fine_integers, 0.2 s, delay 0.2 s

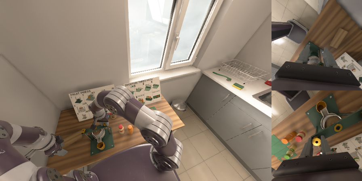R 389 90 211, -2 0 -100, 37 93 -1, 29. L 294 341 247, 1 0 -100, 90 43 0, 46. Base. Camera 18 -26 880, 67 -24 -71, -34 -94 0
38944,8968,21090,-5809,-30718,45,2894,29386,34065,24703,16726,26497,-10,4622,0,0,0

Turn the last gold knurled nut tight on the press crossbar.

38957,8902,21106,-19091,-24909,157,1908,29423,34061,24692,16727,26497,13,4622,3,-1,0
